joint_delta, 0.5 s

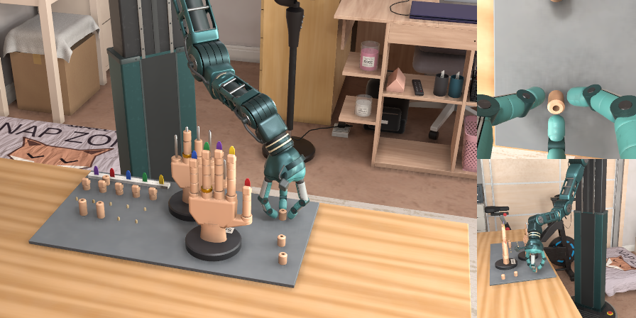R joints 3 29 63 20 -57 145, 601 -20 885, 0 0 -100, -90 -43 0, 27, tips 0 -22 152, 19 11 152, -19 11 153. Torso joints 789. Base. Camera 1778 -823 1792, -76 44 -48, 50 87 1

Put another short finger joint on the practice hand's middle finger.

R500500501500499500486t500507500i494497500m507496500 B500500500
